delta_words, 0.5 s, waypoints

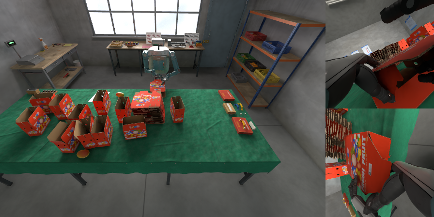R -48 1191 2016, 76 -8 -64, -26 87 -42, 96, tips 15 -12 123, 21 106 124, 4 107 125. L 11 1223 1921, -38 71 -60, 12 68 72, 96, tips 16 7 123, 21 -105 124, 4 -107 125. Base. Camera 1322, 1 67 74, 100 -1 0

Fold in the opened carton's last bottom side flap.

R right 13 down 8 near 40 tipaway 4 cw 3 tipright 3t501500501i500500500m500500500 L right 1 down 6 away 1 tipaway 1 close 13t500500500i500499500m499514502 B500500500
